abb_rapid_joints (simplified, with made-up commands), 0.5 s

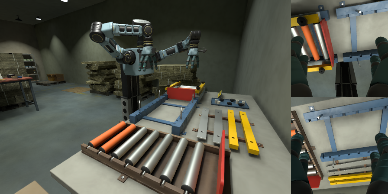R joints -6 121 26 124 -54 87 132, 356 -278 316, 0 0 -100, 0 100 0, 112, tips 19 -66 131, 19 66 131, -19 66 131, -19 -66 131. L joints 109 19 -93 73 -73 98 -35, 520 68 309, 0 0 -100, 0 -100 0, 112, tips 19 66 131, 19 -66 131, -19 -66 131, -19 66 131. Torso joints 810. Base. Camera 891 -966 379, -61 74 -28, 78 63 -3
T_ROB_R: MoveAbsJ [-5.8,121.1,25.6,124.2,-54.4,86.6,131.9], v10, fine, tool0;
T_ROB_R: g_MoveTo 111.7;
T_ROB_R: Set_thumb [18.6,-65.8,131.2];
T_ROB_R: Set_index [18.6,65.7,131.2];
T_ROB_R: Set_middle [-18.6,65.7,131.2];
T_ROB_R: Set_ring [-18.6,-65.7,131.2];
T_ROB_L: MoveAbsJ [109.3,18.9,-92.9,73.2,-73.4,98.5,-34.9], v10, fine, tool0;
T_ROB_L: g_MoveTo 111.7;
T_ROB_L: Set_thumb [18.6,66.1,131.0];
T_ROB_L: Set_index [18.6,-66.1,131.0];
T_ROB_L: Set_middle [-18.6,-66.1,131.0];
T_ROB_L: Set_ring [-18.6,66.1,131.0];
Set_torso [809.8];
Set_base [0.0,0.0,0.0];

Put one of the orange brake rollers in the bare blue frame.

T_ROB_R: MoveAbsJ [-5.2,121.0,25.7,124.7,-54.2,86.8,132.4], v300, fine, tool0;
T_ROB_L: MoveAbsJ [109.5,19.5,-92.8,74.3,-73.3,98.4,-34.5], v400, fine, tool0;
Set_base [87.2,-103.6,-2.3];
